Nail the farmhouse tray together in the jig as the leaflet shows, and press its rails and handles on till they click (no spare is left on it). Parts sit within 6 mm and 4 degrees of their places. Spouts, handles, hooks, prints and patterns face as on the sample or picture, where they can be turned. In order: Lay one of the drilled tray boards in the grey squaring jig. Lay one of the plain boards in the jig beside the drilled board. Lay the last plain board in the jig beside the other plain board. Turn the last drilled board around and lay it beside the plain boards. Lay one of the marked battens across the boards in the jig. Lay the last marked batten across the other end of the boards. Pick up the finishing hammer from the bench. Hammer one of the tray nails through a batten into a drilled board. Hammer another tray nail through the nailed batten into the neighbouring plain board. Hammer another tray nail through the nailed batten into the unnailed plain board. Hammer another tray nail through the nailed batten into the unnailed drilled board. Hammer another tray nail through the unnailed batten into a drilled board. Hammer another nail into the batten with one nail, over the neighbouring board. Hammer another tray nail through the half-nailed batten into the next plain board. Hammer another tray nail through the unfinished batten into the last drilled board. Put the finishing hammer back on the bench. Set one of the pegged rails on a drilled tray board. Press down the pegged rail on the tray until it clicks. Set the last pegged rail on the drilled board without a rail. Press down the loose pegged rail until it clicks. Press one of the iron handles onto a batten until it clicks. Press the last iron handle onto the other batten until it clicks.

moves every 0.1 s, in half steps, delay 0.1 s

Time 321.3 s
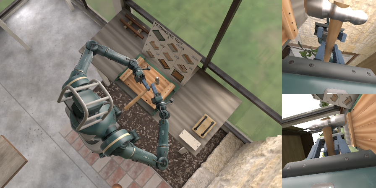C574 R494894375465499594499600501046e504902249 L488896366552497414496400502022e392878435

hold
R500500500500500500460
R500500500500500500460
R498500499500500500460
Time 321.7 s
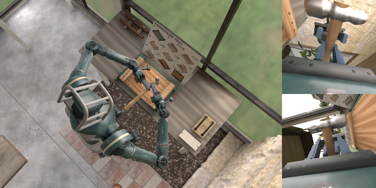C574 R494894375465499594499600501046e504902250 L488896366552497414496400502022e392878435

R498500499500500500466
hold
R500500500
hold
